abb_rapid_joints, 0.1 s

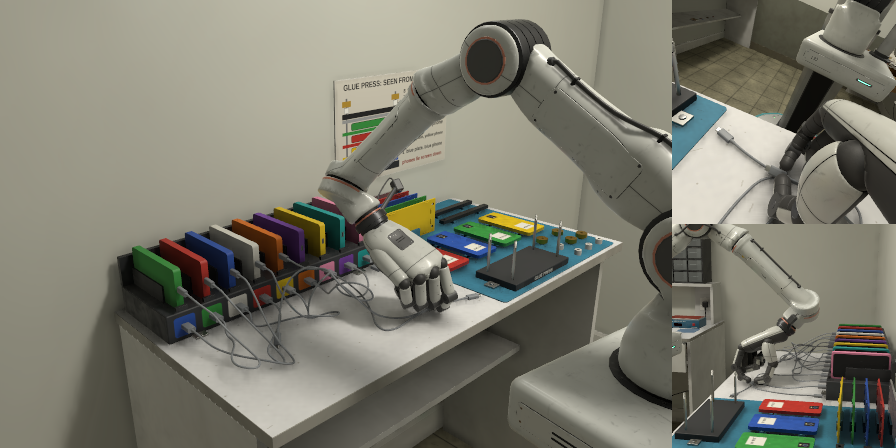R joints -10 49 84 -44 108 158, 535 7 4, -2 -27 -96, -99 -11 5, 0, tips 24 51 155, 26 78 156, 9 64 89, -14 61 80, -32 60 72. Torso joints 518. Base. Camera -288 748 572, 79 -51 -34, -55 -84 -2
MoveAbsJ [-10.2,48.6,84.2,-44.0,107.8,158.1], vmax, fine, tool0;
g_MoveTo 0.0;
Set_thumb [24.1,50.5,155.0];
Set_index [26.2,78.1,156.2];
Set_middle [9.2,63.6,89.4];
Set_ring [-14.2,61.2,79.7];
Set_little [-31.5,59.7,72.4];
Set_torso [518.3];
Set_base [0.0,0.0,0.0];

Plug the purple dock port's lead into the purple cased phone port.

MoveAbsJ [-10.3,48.9,83.9,-43.9,107.6,158.3], vmax, fine, tool0;
g_MoveTo 3.2;
Set_thumb [24.1,47.4,155.0];
Set_index [26.2,81.2,156.2];
Set_middle [9.1,63.6,90.1];
Set_ring [-14.5,60.8,79.9];
Set_little [-30.8,59.1,72.8];
Set_base [0.0,0.1,0.0];
